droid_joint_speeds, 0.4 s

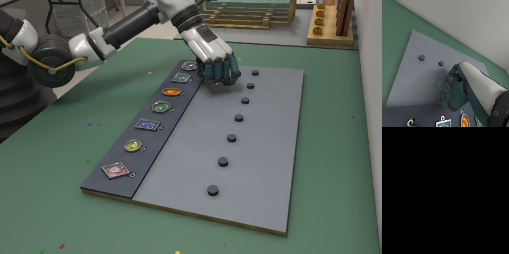R joints 34 -2 82 -34 -92 56, 564 -310 17, 0 0 -100, 46 -89 0, 18, tips 17 24 106, 17 70 108, 6 44 74, -10 40 66, -21 39 60. Torso joints 285. Base. Camera 308 -923 380, 23 78 -59, 94 -34 -8

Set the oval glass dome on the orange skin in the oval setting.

[-0.02, 0.00, -0.03, 0.00, 0.04, 0.03, 0.89, 0.000, 0.008, 0.000, 0.003, -0.018, 0.000, 0.000, 0.000, 0.000, 0.000, 0.000, 0.000, 0.000, 0.000, 0.000, 0.000, 0.000, 0.000, 0.000]
